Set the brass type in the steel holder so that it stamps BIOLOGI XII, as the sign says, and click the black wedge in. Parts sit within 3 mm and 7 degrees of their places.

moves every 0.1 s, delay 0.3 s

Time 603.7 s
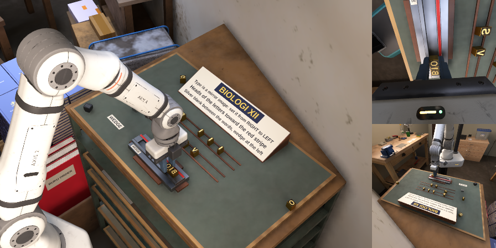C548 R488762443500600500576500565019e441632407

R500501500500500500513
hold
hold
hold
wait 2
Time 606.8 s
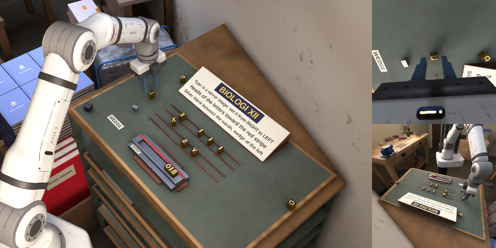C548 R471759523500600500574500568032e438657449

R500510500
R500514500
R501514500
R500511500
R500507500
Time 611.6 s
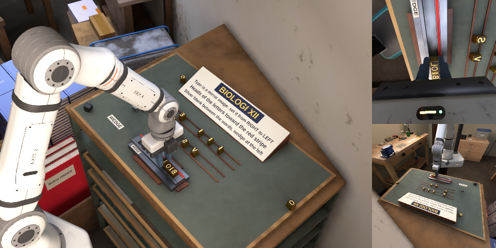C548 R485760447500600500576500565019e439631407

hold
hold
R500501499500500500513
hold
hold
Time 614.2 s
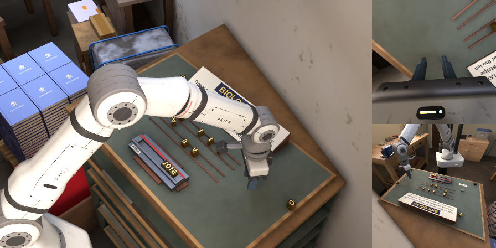C548 R547754425500600500482499598032e471649400

R533511487500490500500
R516511494
R504508499
hold
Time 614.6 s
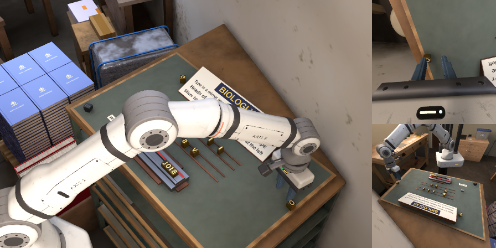C548 R569756418499600500448500585032e486664398

hold
hold
hold
hold
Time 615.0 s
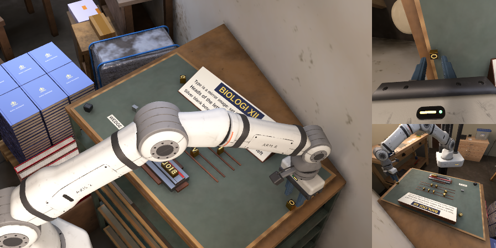C548 R574759416499600500445500583032e489669397

R500504500
R500509500
R500514500
R501515500
R500512500
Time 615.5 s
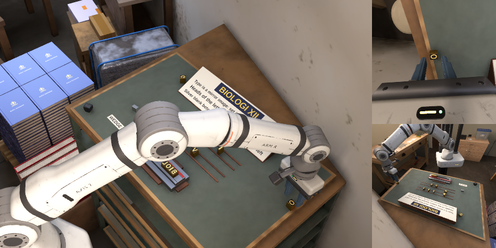C548 R574760416500600500445500583032e489669397

R500508500
hold
hold
hold
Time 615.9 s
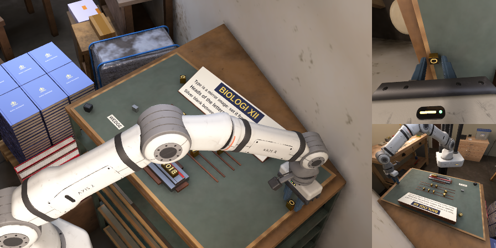C548 R574766416499600500445500583032e490671398

R500499500500500500468
hold
hold
hold
hold
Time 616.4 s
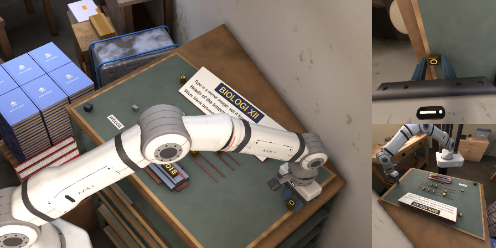C548 R574766416500600500445500583030e491671398

R500494500
R498487500500499500500
R488474504500495499500
R474466510500489499500
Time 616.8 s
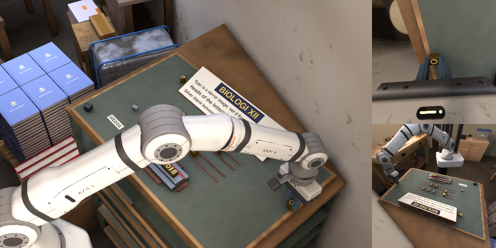C548 R574766416500600500445500583019e491671398

R456472517500479500500
R444486521500469501500
R437496524500464501500
R436497525500462500500
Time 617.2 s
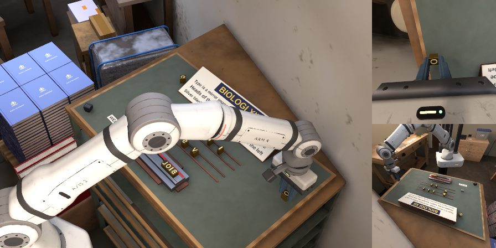C548 R567756419501600500436500577019e485663398

R436497524500462500500
R436498524500462500500
R436498524500462501500
R436497525499462501500
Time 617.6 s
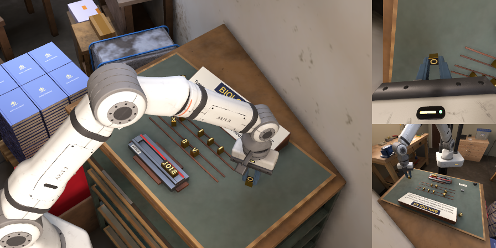C548 R542753428501600500407501536019e469647401

R437497525500462500500
R437497524500462500500
R437497524500464501500
R439498523500469501500
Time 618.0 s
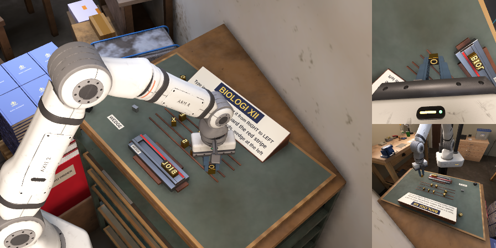C548 R515753438500600500401500483019e453637403

R449502520500479501500
R462506515500489500500
R480508508
R493508503
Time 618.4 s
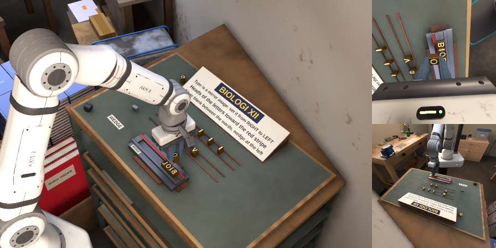C548 R490752447500600500420500440019e439631405

hold
hold
hold
hold
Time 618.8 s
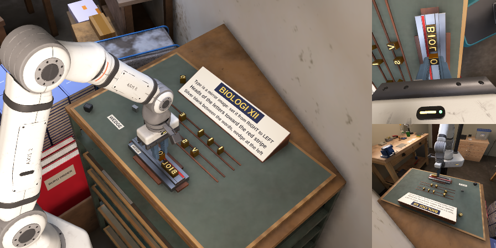C548 R483755450500600500424500435019e435630406

R500503500
R500506501
R500508500
R500508500
R500508499
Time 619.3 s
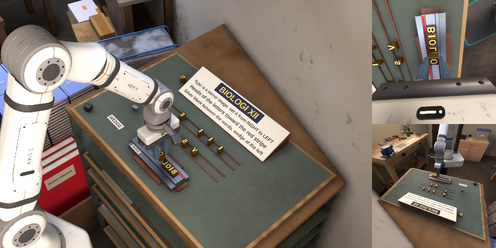C548 R483756450500600500424500436019e435630406

R500507500
R501507499
R501506499
R501504499
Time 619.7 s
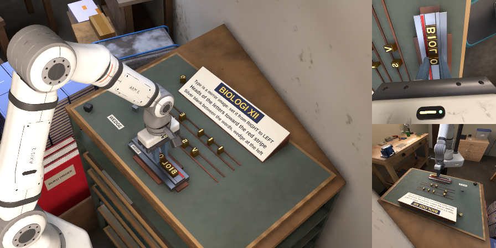C548 R483759450500600500424500436019e437631408

R500502499
R500501500
hold
R500501500
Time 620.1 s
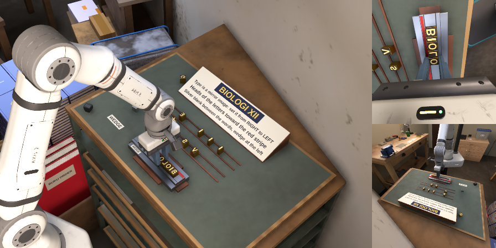C548 R483762449500600500424500436019e439632409

hold
R500501500500500500510
R500501500500500500508
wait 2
R500499500
R500493500
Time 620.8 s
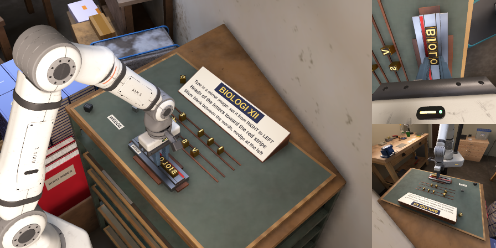C548 R483762449500600500424500436022e439632409

R501487502
R503480515500501500500
R505477531500503500500
R508483547500508500500
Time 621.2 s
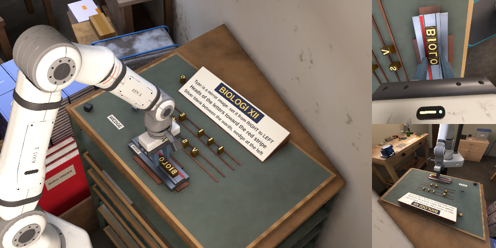C548 R483761449500600500424500436027e438632409

R509493556500512501500
R510500560501515501500
R511501561501515500500
R510501560501515500500
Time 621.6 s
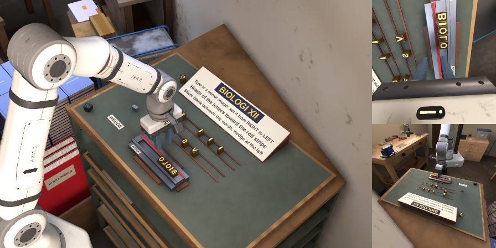C548 R485753460501600500420500439027e437632411

R510501561500515500500
R510501561500516500500
R511500561501516500500
R511500560501515500500
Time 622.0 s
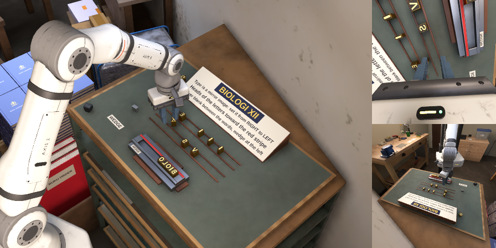C548 R489753485500600500410500457027e442641426

R510501560501515500500
R510501560500515500500
R510501559501514500500
R510503554501511499500
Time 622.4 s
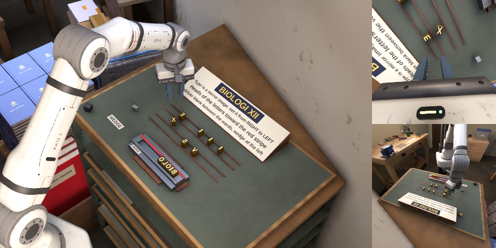C548 R493753510500600500402499478027e447654441

R508505546501507499500
R505507530
R503507514
R501503504
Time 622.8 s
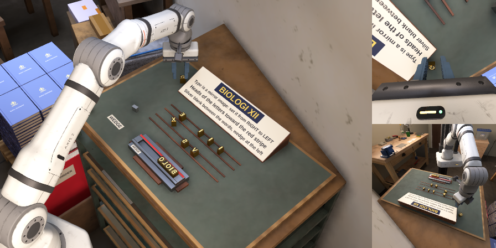C548 R497754533500600499400500498027e451675456

hold
hold
hold
hold
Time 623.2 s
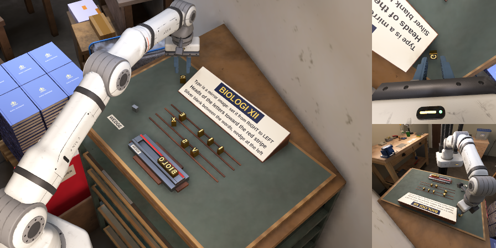C548 R498757541500600500400500500027e453688461

hold
R501505500
R501511500
R500519500
R500521500
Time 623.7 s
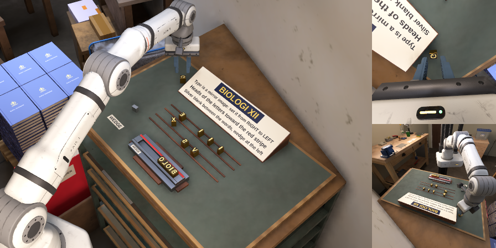C548 R498757542500600500400500500027e452687461

R500518500
R500511500
hold
hold
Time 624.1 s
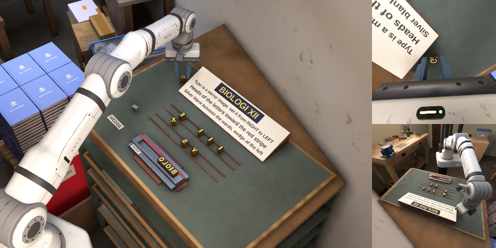C548 R498764542500600500400500500027e453690462

hold
R500500500
R500500500500500500473
hold
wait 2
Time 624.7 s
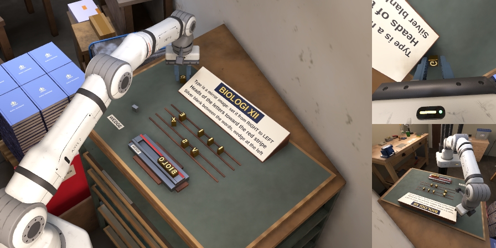C548 R498766542500600500400500500027e453691462

R500499500
R500494500
R500486499
R499468498500502500500
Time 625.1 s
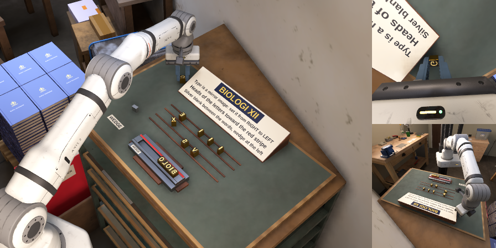C548 R498766542500600500400500500019e453691462

R499456494500505500500
R496461480500515500500
R493477465500526501500
R490489453500536501500
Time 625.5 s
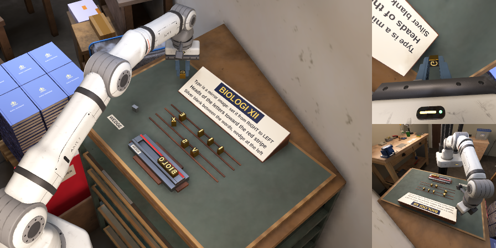C548 R498758541500600500400500502019e453688462

R488495447500543500500
R487499443499548500500
R487501441499550501500
R488502442499551501500
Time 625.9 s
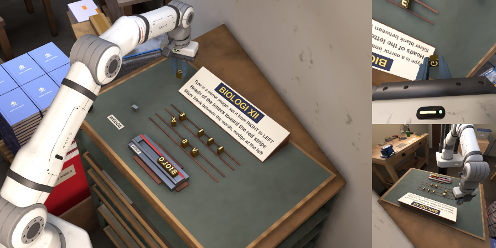C548 R495749527500600501408500540019e450668452

R488502442499551501500
R487501442500550500500
R487501442500550500500
R488501443499551501500
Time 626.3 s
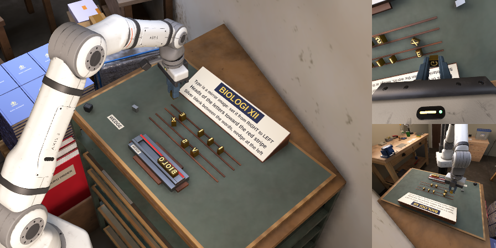C548 R490750504500600500456500590019e445650437

R488502443499551501500
R488502442500549500500
R487501441500545500500
R488503447499535500500
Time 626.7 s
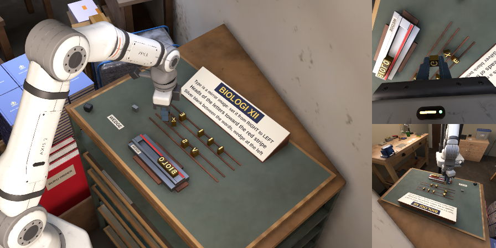C548 R486751480500600500526500597019e440638423

R491507459499521501500
R495510475499509500500
R498509488
R500506497
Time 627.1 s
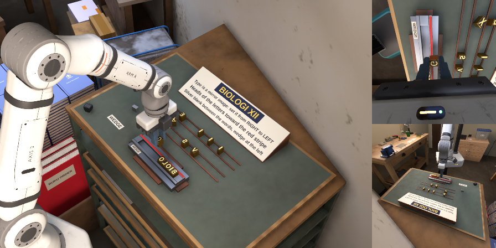C548 R481752457500600500573500568019e434630410

hold
R500500501
hold
hold
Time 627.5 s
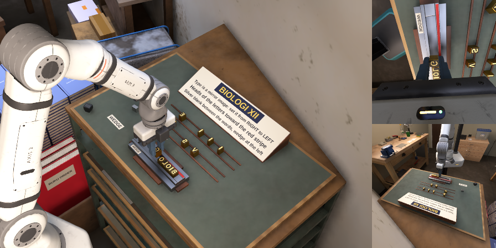C548 R480755453500600499576500565019e434630407

hold
R500502500
R500506500
R500508500
R500508500
R500508499
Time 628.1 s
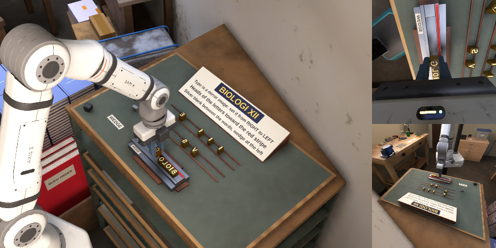C548 R480756453500600500576500565019e434630408

R500508499
R500507499
R500506499
R501504499
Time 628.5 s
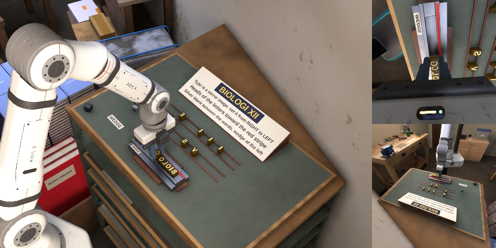C548 R480759453500600500576500565019e436631409

R501503499
hold
hold
hold
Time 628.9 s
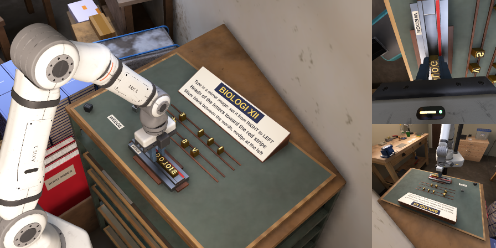C548 R480762453500600500576500565019e437632411

R500500500501500500513
hold
hold
hold
R500496500
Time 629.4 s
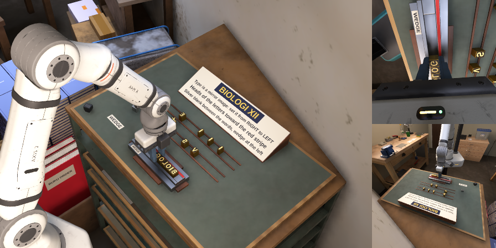C548 R480762453500600500576500565024e438632411

R500490500
R509483502
R526478506
R545481511
